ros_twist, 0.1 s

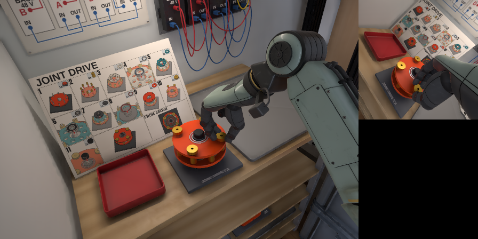R 491 9 112, 1 0 -100, 93 37 1, 16, tips 16 40 147, 30 74 149, 6 76 149, -14 51 68. Base. Camera 155 265 504, 72 -31 -62, -48 -87 -11

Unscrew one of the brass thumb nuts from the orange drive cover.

twist: {linear: {x: 0.000, y: 0.000, z: 0.000}, angular: {x: 0.00, y: 0.00, z: 0.00}}
gripper: {position: 0.004}
thumb: {thumb_x: -0.010, thumb_y: -0.082, thumb_z: 0.020}
index: {index_x: 0.000, index_y: 0.041, index_z: 0.010}
middle: {middle_x: -0.009, middle_y: 0.031, middle_z: 0.010}
ring: {ring_x: 0.000, ring_y: 0.000, ring_z: 0.000}
cmd_vel: {linear: {x: 0.000, y: 0.000}, angular: {z: 0.00}}
